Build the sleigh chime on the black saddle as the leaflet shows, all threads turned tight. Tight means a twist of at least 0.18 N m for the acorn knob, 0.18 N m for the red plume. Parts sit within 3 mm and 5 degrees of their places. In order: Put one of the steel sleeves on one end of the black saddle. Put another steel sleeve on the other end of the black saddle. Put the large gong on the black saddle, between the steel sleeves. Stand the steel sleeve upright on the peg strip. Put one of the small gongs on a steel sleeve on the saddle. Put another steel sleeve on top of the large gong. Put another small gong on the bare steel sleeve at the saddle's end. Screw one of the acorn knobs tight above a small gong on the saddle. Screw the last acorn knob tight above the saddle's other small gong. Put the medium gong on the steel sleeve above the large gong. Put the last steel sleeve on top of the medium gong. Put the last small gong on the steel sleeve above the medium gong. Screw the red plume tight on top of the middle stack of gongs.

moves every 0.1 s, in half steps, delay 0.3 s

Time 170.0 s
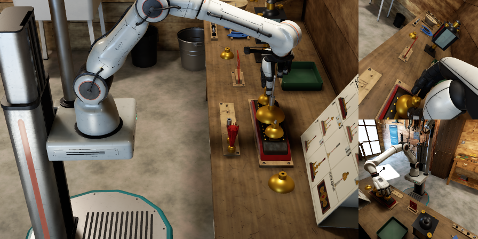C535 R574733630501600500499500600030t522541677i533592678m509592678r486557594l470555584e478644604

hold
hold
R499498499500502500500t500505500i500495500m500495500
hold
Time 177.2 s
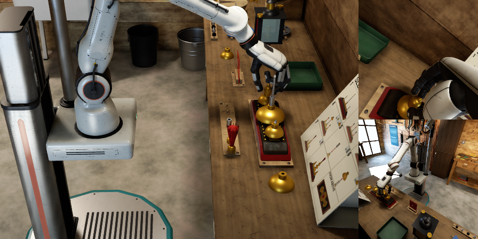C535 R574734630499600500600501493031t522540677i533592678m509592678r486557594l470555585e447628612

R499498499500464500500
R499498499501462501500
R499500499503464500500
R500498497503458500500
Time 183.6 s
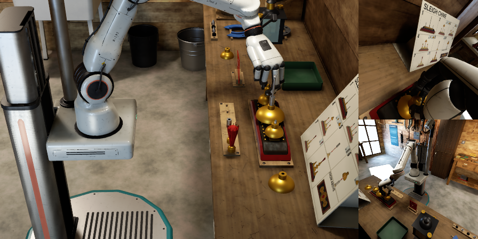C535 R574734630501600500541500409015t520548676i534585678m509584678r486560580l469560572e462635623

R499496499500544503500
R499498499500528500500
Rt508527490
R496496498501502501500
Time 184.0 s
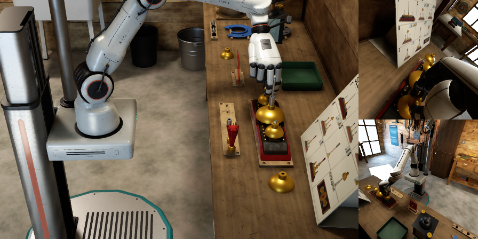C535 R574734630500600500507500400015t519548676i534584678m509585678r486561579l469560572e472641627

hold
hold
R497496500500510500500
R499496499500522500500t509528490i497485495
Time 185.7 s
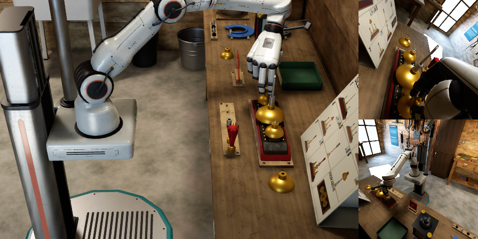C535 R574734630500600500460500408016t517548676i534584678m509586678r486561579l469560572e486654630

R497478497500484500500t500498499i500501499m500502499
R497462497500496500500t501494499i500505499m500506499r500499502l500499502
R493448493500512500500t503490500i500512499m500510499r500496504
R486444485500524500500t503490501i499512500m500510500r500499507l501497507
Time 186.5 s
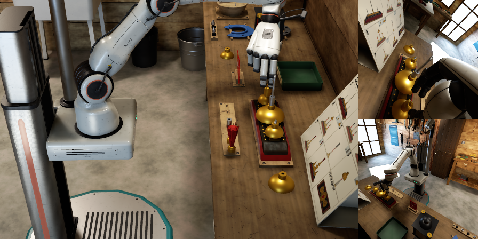C535 R573723629500600500470500404040t519536676i534598677m509598677r486558584l469558575e480648628

R436522431500564503500r500500502l500500502
R432532430500564503500
R431538428500562503500l501500501
R433544428500562503500
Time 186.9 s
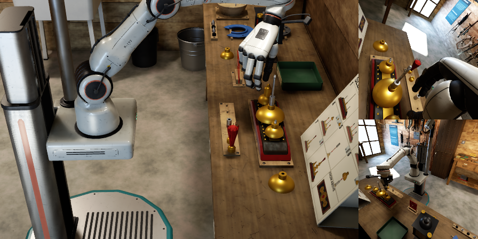C535 R564721619501600500433501426045t521534676i534600678m509600678r486557592l470555583e481648622

R436550431500564503500
R444552440501562501500
R451558447501560501500
R462556456501552501500
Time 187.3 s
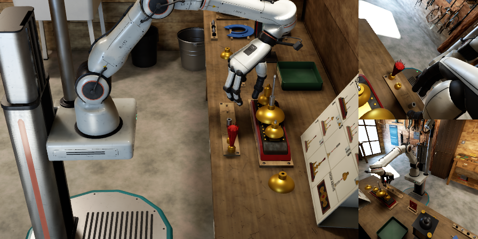C535 R550729604501600500407501464045t521534677i533600678m509600678r486557593l470556584e478643612

R476546471501536501500
R487534483500518500500
R493516493500506500500
hold
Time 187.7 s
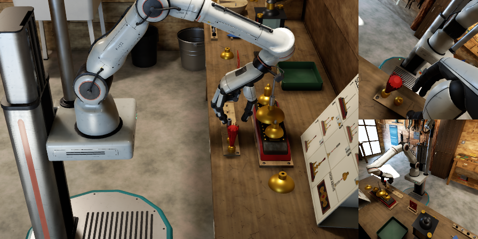C535 R540742593500600500400500507045t521534677i533600678m509600678r486557593l470556585e476642603

hold
R500498500
hold
R497510497t500505500i500494500m500495500
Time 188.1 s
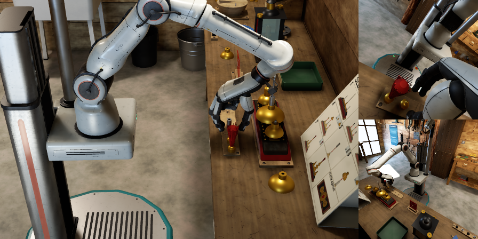C535 R538746590500600500401500516045t521534677i533600678m509600678r486557593l470556585e477643601

R496530493
R498542489t500504500i500493499m500495500
R498540489t500504500i500494499m500495500
R497530491i500495500m500495500
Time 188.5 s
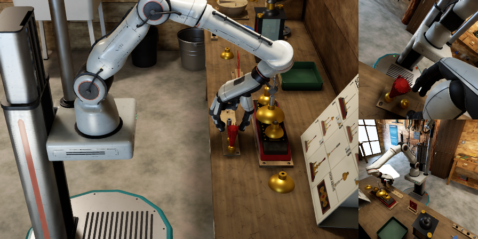C535 R538747590500600500401500516043t521535677i534598678m509599678r486557593l470556585e477643601

R497518494t500504500i500496500m500495500
R497508497t500504500i500496500m500495500
Rt500504500i500495500m500495500
R497498500t500504500m500495500
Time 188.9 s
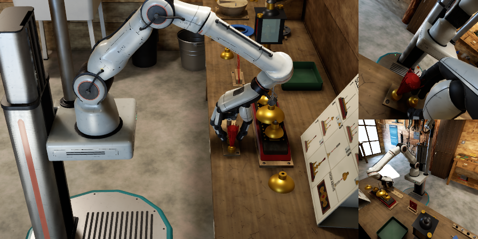C535 R538756588500600500401500516029t521540677i534590678m509592678r486557593l470556585e480646600

Rt500499500i500501500m500495500
Rt501507498i499498499m500498499l500500499
Rt501514496i499494498m500496497r500500496l500500496
Rt501512497i499495499m500498498l501500496
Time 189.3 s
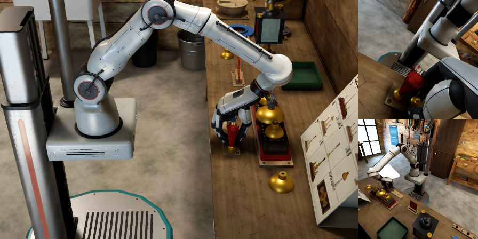C535 R538757588500600500401500516021t521544677i534585678m509586678r486557593l470556585e480646600

Rt500511497i499495498m500495498r500500496l501501496
Rt501512497i499494498r500500496l501501496
Rt501513497i499493498m499494498r500500496
Rr500501496l500501497
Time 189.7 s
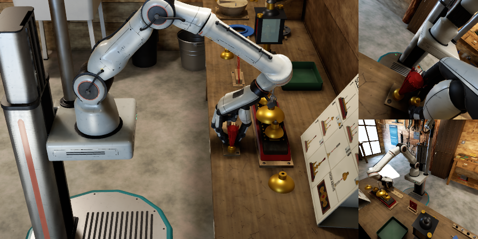C535 R538757588500600500401500516019t522546676i533585678m509586678r486557590l470556581e480646600

R499488499t501513496m499493497r499501496l500501497
R499472499t501514496r499501496l500501497
R500450500504496499500i499493498l500501497
R500432500511488498500i499492498r500502498
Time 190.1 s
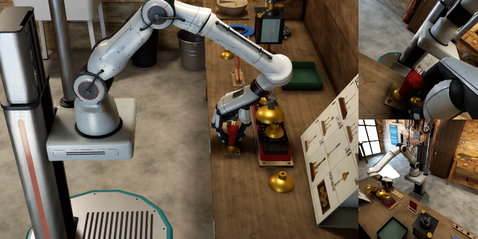C535 R538757588500600500401500516018t521546676i533585678m509585678r487557585l470557577e480646600

R501428501521478494500t501516495i499491497m500492497r500502498l500501498
R503438500533464489500t501517495
R506450500540456487500i498491497r499502499
R508458500542452486500
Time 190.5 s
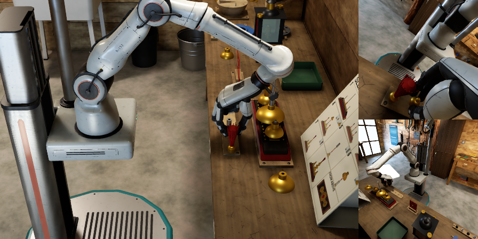C535 R538747588501600504401501512018t521546676i534585678m508585678r486558581l469559573e477643600

R511466503540452485500t502517495
R513472502540452482500
R513480502539452483500
R513484502539452480500
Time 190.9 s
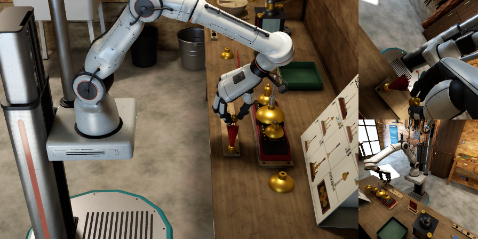C535 R540736590505594533402511483017t521546676i534584678m509585678r486560580l469559572e472640598

R515488502538450479500
R514488501536450477500
R517490501536450477500
R518492502536452474500
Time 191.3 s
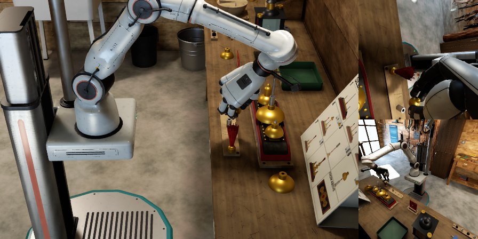C535 R543730592499579561417533456017t521546676i534584678m509585678r485560580l469559572e471640596

R520494504536450474500
R520492504535450473500
R521494505532452473500
R521494505531452471500
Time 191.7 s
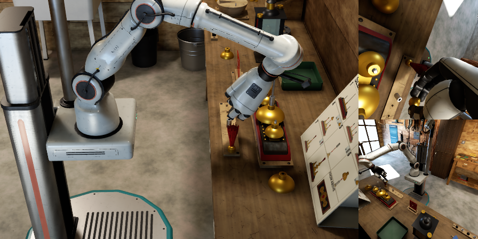C535 R546728593484561578444559442017t521546676i534584678m509585678r485560580l469559572e474643592

R523494504532452470500
R521494502531452471500
R521496502529452470500
R523496504530452467500
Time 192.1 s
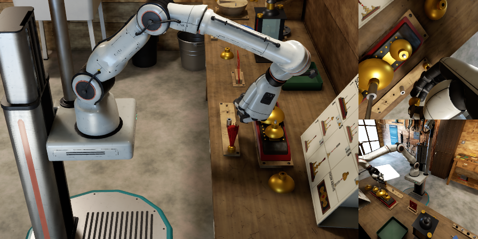C535 R550726594463545581480582446017t521546676i534584678m509585678r485560580l469559572e479647590

R521496502528452466500
R521494502527452467500
R521492502527450467500
R520494504525450466500
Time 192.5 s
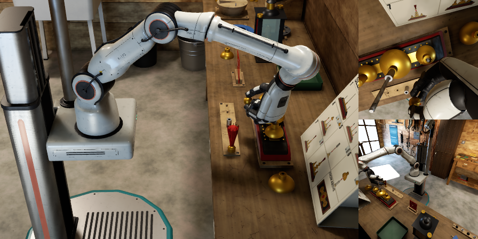C535 R554725594442537573517593466017t521546676i534584678m509585678r485560580l469559572e484653587

R517494501524452464500
R517494501524452464500
R516494499524452464500
R516492499523450463500
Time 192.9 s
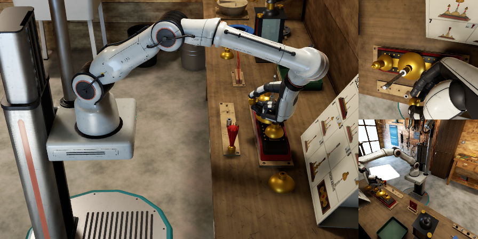C535 R558724593427540555547588497017t521546676i534584678m509585678r485560580l469559572e489658586

R513492496520450463500
R513492496520450463500
R510494496520452463500
R509494495518452461500
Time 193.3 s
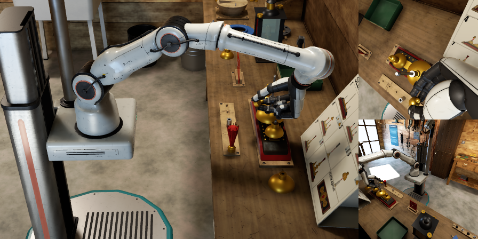C535 R562724592422553534563571532017t521546676i534584678m509585678r485560580l469559572e492662586

R507492493517452460500
R506492492517450460500
R505494490514452459500
R505494490514452459500
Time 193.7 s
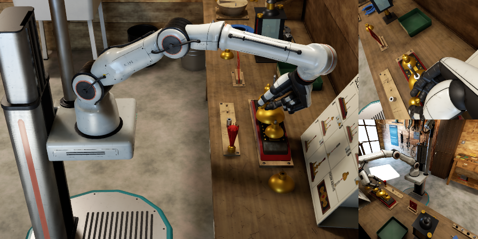C535 R565724590431571515561546565017t521546676i534584678m509585678r485560580l469559572e492663586

R506494489513452458500
R506498486510452458500
R505498485510452458500
R506498486510452458500
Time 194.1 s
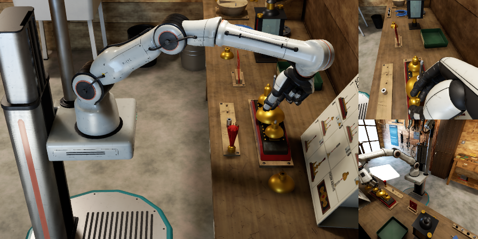C535 R568724587453588502542520588017t521546676i534584678m509585678r485560580l469559572e490660586

R509498486509458462500
R513502488505470473500
R513502491502482485500
hold
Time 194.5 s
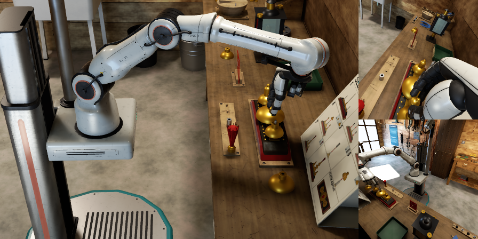C535 R572724584484599498511504599017t521546676i534584678m509585678r485560580l469559572e486655586

R500498500
R497498500500500500500
hold
hold
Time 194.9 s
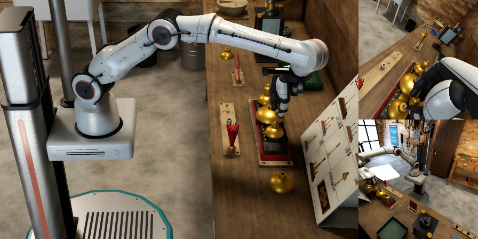C535 R575725582498600499496501600017t521546676i534584678m509585678r485560580l469559572e486656585

R490502493
R482508487
R483512488
R493512495
R497512500499500501500
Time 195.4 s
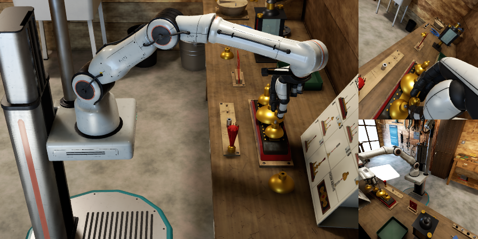C535 R574726581498600499496501600017t521546676i534584678m509585678r485560580l469559572e486655584

R497508500
R499506501
R499506501
R499510501
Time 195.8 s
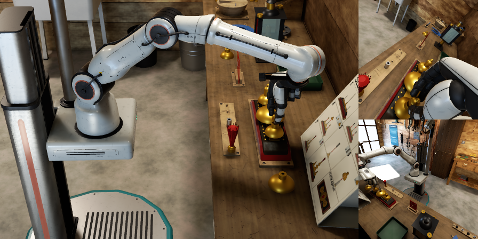C535 R573729580497600499496501600017t521546676i534584678m509585678r485560580l469559572e485654584

R497510500
R497506500
hold
hold
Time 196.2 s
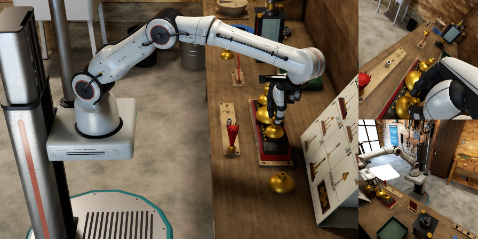C535 R573731580497600499496501600017t521546676i534584678m509585678r485560580l469559572e485655584

R499500501500510500500t502518495i498490497r500501499
R499500501500524500500
R499500501500550497500
R499500499500574497500
R499500499500586497500
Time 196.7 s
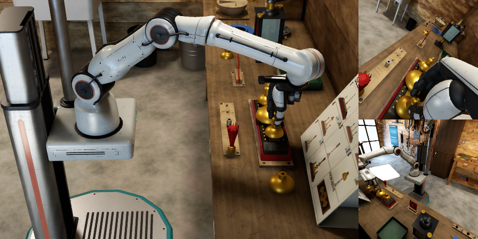C535 R573731580497600499499501600017t521546676i534584678m509585677r485561580l469559572e484654584

R499500499500590497500
R497500500500590497500
R497500500499588496500
R497500500497580497500
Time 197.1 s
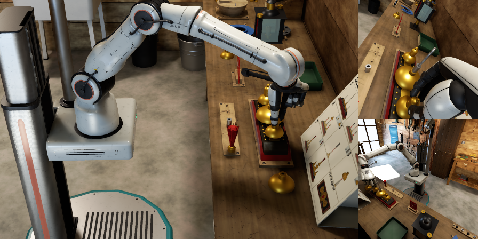C535 R573731580496600500546502589017t522546676i534584678m509584677r486561579l469559572e472643587

R497500500497570497500
R499500499497560497500
R499500499497552497500
R499500499499544499500
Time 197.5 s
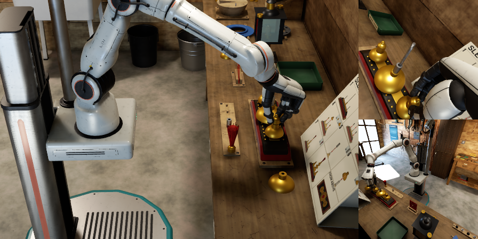C535 R573731580497600502590502544017t521546676i533584678m509584677r486561579l469559572e457632595

R499500499499540499500
R497500500497540500500
R499500501497540500500
R499500501499538499500
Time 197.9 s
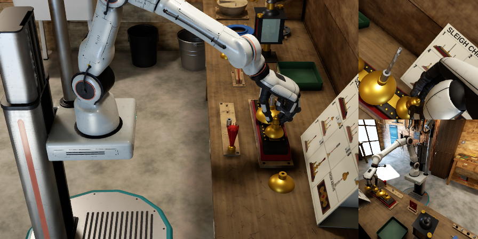C535 R573731580498600503600502505017t521546676i533584678m509584677r486561579l469559572e449629600

R499500501500538500500
R500500500500538500500
R500500500499540501500
R497500500499546501500
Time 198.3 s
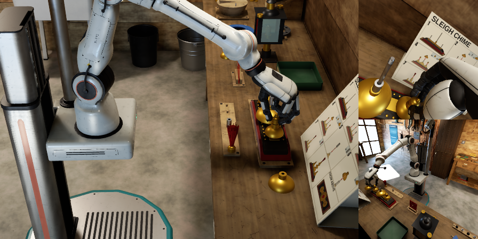C535 R573732580500600503597501475017t521546676i534584678m509584677r486561579l469559572e446628603

R499500501499550501500
R499500501500552500500
R497500500500564500500
R497500500499580501500
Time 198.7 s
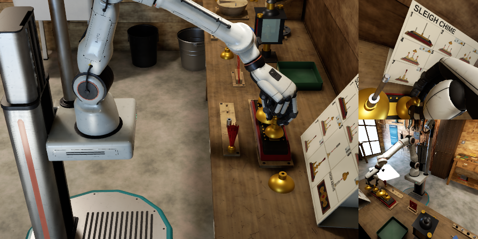C535 R573731580500600503584501446017t521546676i533584678m509584677r486561579l469559572e447628605

R499500501499588501500
R499502501500590503500
R497500500500588503500
R497502500500590503500
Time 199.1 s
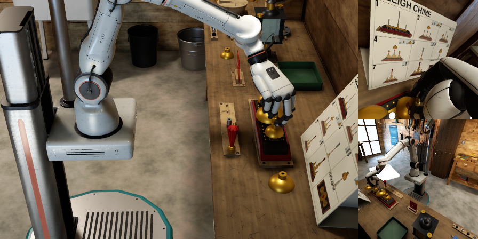C535 R573731580502600503550501414017t521546676i533584678m509585678r486561579l469559572e453630607

R497502500501590504500
R497502500503590503500
R497502500503586503500
R497502500503584503500
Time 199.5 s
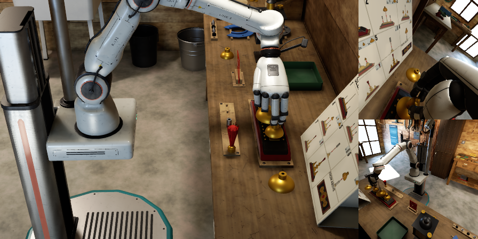C535 R573731580504600500486501401017t521546677i533584678m509584678r486561579l469559572e470638610

R497502500503574503500
R497502500503558500500t503519494i498490496m500493497
R499502501503538500500
hold
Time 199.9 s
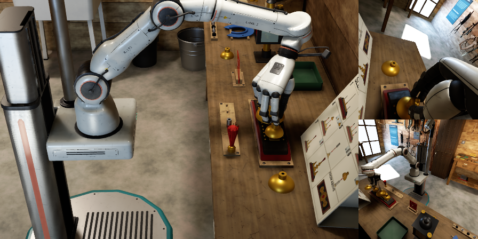C535 R573731580503600498429501429017t521546677i533584678m509584678r486561579l469559572e488653608

R496502501503504500500
hold
R497500500501500501500
hold
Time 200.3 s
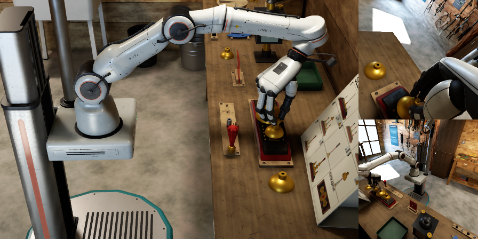C535 R573731580502600498412501453017t520546676i533584678m509585677r486561579l469559572e495662605

hold
Rm500494498
Rt502509498i499495499m500497499
R497502500500496500500t500499500i500501500m499500500
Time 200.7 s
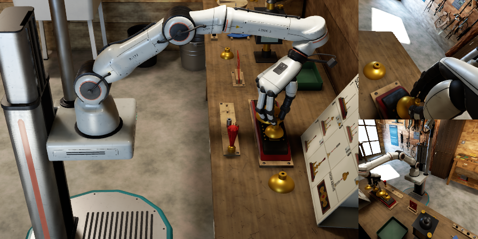C535 R573732580502600498412501453017t521546676i533584677m509584677r486561579l469559572e495662605

R497502500500490500500m500501500
R497502500501480499500t500499500i500502500m500502500
R496502498501456499500t500499500i500502500m501503500
R496498498500434497500t500497500i500503500m500504500
R497496500500422497500t500497500i500503500
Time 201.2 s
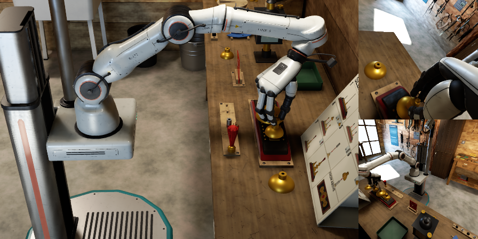C535 R573732580502600498413501450020t521544677i534585678m508585677r486561579l469559572e494661605

R497496500500414497500
R497498500499412496500t500500499i500503500m500502500r500498505l501498505
R499498501499412496500t500501500r501498505l500498505
R499496501497412497500i500502500r501498509l500498508
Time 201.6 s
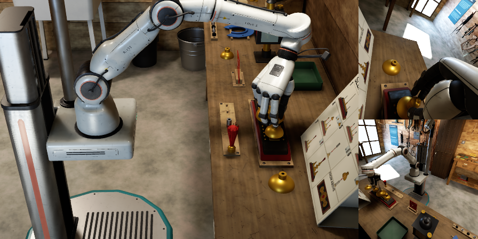C535 R573732579503600501442502419027t521540677i534588678m509590678r486561579l469559572e484649608

R499494499497412497500t501500500m500501500r500498507
R497496500499412496500i500501500r499500505l500500504
R497496500499412496500r499500503l501500502
R499494499499420496500r500500503l501500502
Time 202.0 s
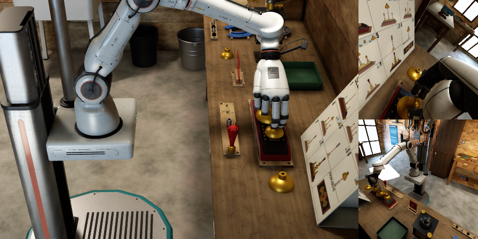C535 R573733579503600503505502400029t521541677i534591678m509591678r487559586l469557578e466635609

R499494499499432496500
R497496500499440496500r500499502l500499502
R499496499499448496500
R500494497500458497500l501499501
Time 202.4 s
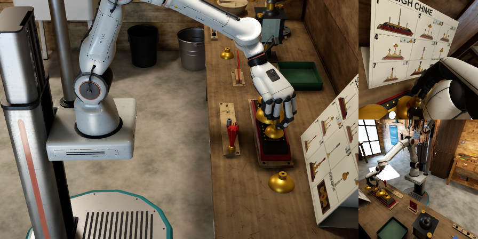C535 R573733579502600503563502423030t521540676i534592678m509592678r486558592l469557583e451629606

R499496499500464497500
R499496499500464497500
R499496499500464497500
R500496497501464499500
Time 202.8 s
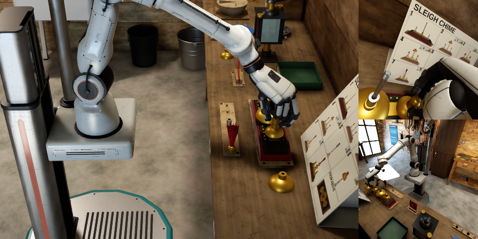C535 R573733580501600503588500453030t522540676i534592678m509592678r486557594l469555584e446627604

R500498497500464500500
R499498499500464500500
R499498499501464499500
R500498500501462499500
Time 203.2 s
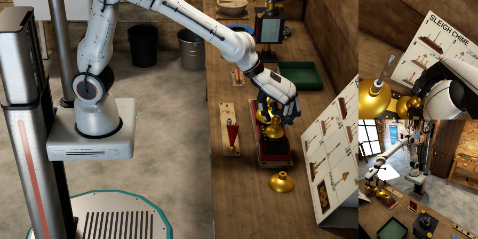C535 R573733580501600503598500479030t522540676i534592678m509592678r486557594l470555584e446628602

R500498500501456499500
R499498501501448499500
R500496500500444497500
R499498499499436499500
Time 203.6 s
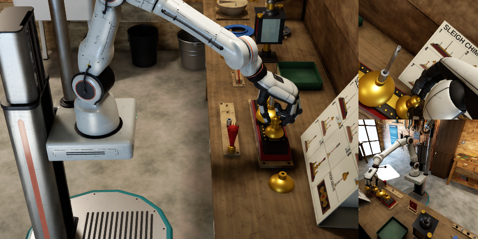C535 R573733579500600503600499506030t522540676i534592678m509592678r486557594l470555584e449629599

R500498500500424500500
R500498500500416500500
R499500501500412500500
R497500500500410503500
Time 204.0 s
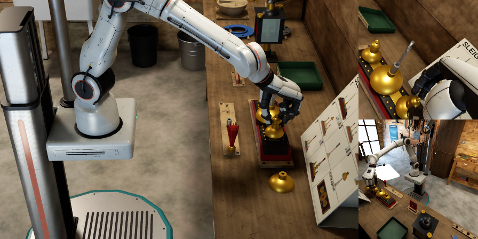C535 R573733580501600501588499547030t522540676i534592678m509592678r486557594l470555584e456632594

R497500500500412503500
R497500500500424503500
R497500500500444503500
R499498501500466503500
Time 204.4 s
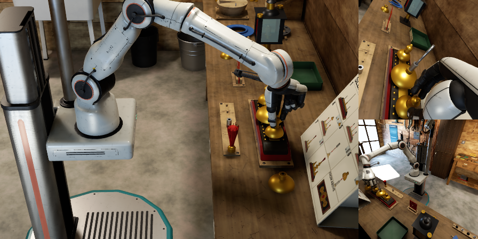C535 R573732580501600500542499591030t522540676i534592678m509592678r486557594l470555584e471642587

hold
R496498501500498503500
R496498501500500503500
hold
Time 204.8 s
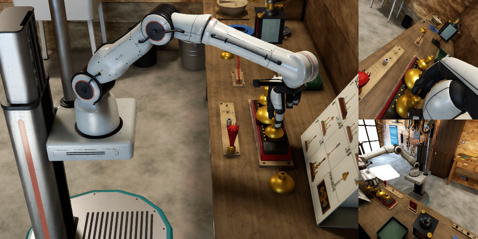C535 R573733580502600500499500600030t522540676i534592678m509592678r486557594l470555584e482652584

hold
Rt500504500i500496500m500496500
R499498499500502500500
R499498499500504500500t500504500i500496500m500496500
